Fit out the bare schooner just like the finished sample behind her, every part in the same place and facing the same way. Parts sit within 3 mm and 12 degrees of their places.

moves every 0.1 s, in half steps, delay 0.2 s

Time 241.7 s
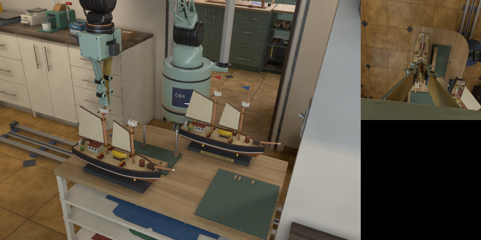C529 R439621510499600500543500591004e478481606

R500510500
R500508500
R500506500
hold
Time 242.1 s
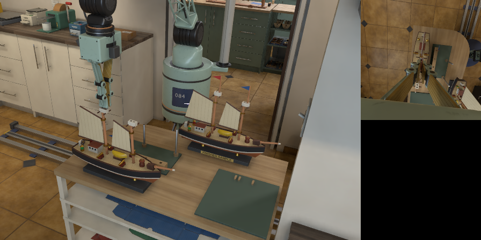C529 R439623510499600500543500591004e478482606

hold
hold
R500500500500500500510
R500500500500500500509
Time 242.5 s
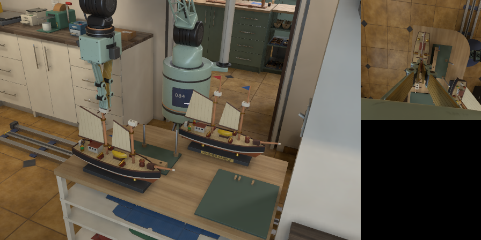C529 R439623510499600500543500591004e478482606

hold
hold
hold
hold
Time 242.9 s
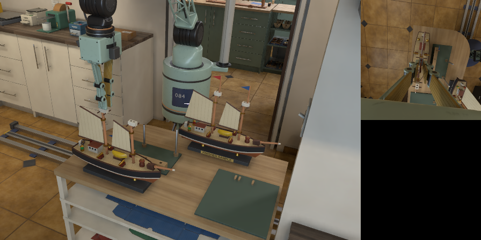C529 R439623510499600500543500591015e478482606

hold
hold
R500482500500500500506
R500464500
R501448502
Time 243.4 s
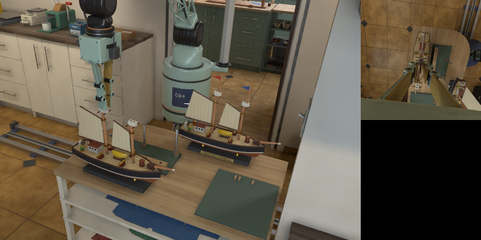C529 R439623510499600500543500591015e478481606

R500442500
R500430500
R500426506
R499446536
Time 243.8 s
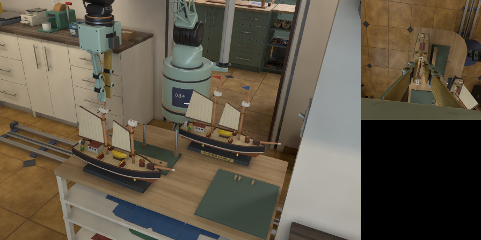C529 R439613510499600500543501591021e479479610

R498474568
R498510589501500497500
R498540587
R499566574501500497500
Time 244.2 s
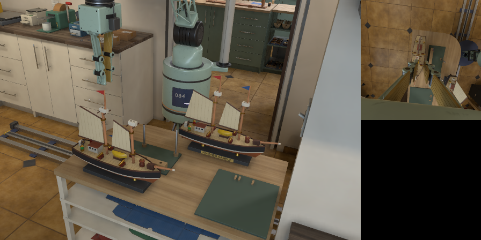C529 R439601518499600500542501591021e482472619

R501580561501498497500
R500592544501498497500
R501598534501498497500
R502600525501498497500
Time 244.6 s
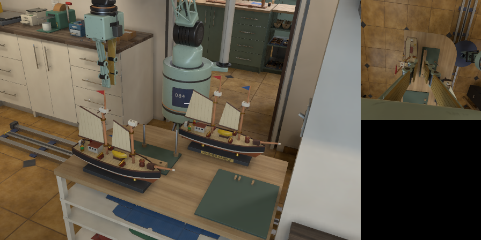C529 R438614534501600499542501591021e481468626

R502602518499500498500
R502602512499500498500
R503602509
R502596506497500499500
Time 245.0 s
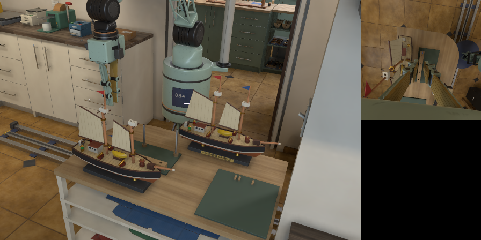C529 R439637540503600499541500591021e475473619

R501586504
R501568502
R503556501
R503536501
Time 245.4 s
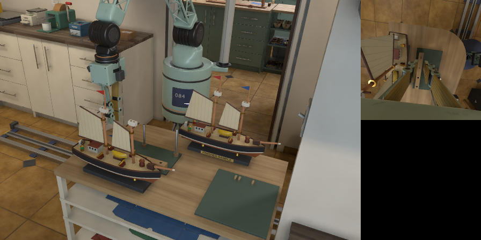C529 R439660542505600499541499591021e468484607

R500524500
R500512500
R500508500500498500500
hold
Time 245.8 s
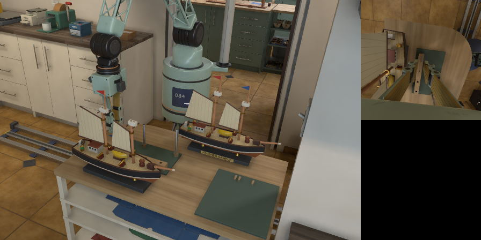C529 R439667542504600498541500591021e467487604

hold
hold
hold
hold
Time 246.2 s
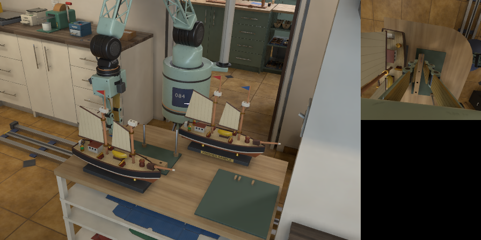C529 R439668542504600498540500592021e466488604

R502540499
R504578499
R503582497
R504558501
R503540501
